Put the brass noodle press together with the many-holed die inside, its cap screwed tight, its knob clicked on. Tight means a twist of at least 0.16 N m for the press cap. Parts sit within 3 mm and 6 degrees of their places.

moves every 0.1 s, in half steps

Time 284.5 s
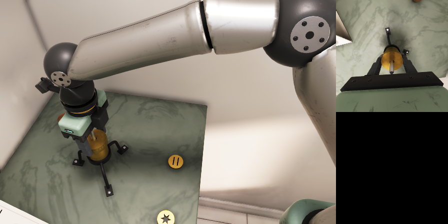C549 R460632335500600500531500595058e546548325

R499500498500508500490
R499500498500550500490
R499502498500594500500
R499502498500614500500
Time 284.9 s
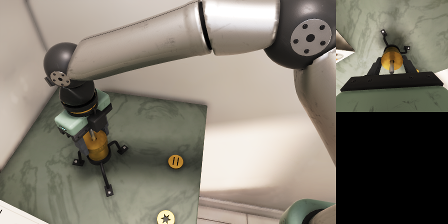C549 R460632335500600500563500578058e545547322

R500502500500618500500
R500502500500618500500
R500502500500618500500
R499502498500618500500
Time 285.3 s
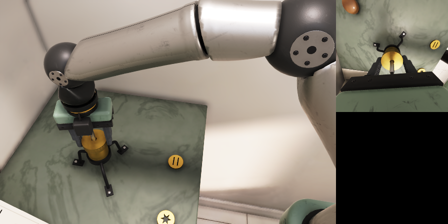C549 R460632335500600500600500498058e544546316

R500502500500616500500
R500502500500616500500
R500502500500618500500
R500502500502618499500
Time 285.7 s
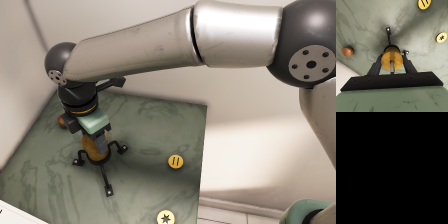C549 R460632335500600500561500421058e542545310

R500502500502616499500
R500502500500616500500
R500502500500618500500
R500502500500618500500
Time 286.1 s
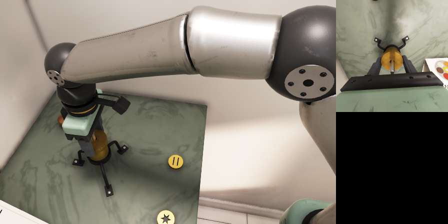C549 R460632335500600500476500403058e540545304

R500502500500616500500
R500502500500618500500
R500502500500618500500
R500502500499616498500
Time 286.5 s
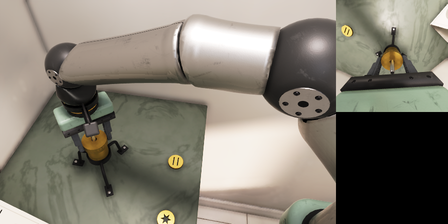C549 R460632335500600500409500458058e538545299

R500502500499616498500
R500502500502618499500
R500502500502618499500
R500502500499616498500
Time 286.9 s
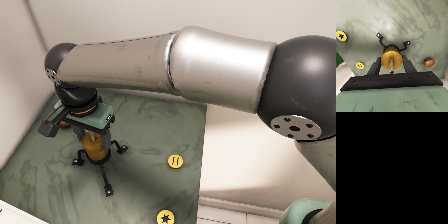C549 R460632335500600500406500535058e535547293

R500502500499616498500
R500502500499618498500
R500502500499618498500
R500502500499616498500
